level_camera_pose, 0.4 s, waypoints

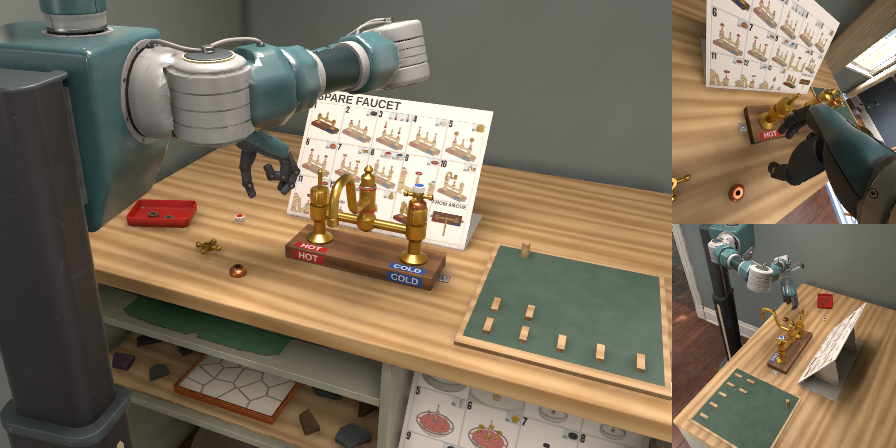R -122 485 1118, 0 100 1, 91 0 42, 46, tips 15 16 124, 24 77 125, 7 77 125, -10 40 66, -21 39 60. Base. Camera 1512, 1 45 89, 100 -2 0
R470621529500600501591500542046t500500500i500500500m500500500r500500500l500500500 B500500500

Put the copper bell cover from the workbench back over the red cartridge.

R455650521499600501592501538046r500501499
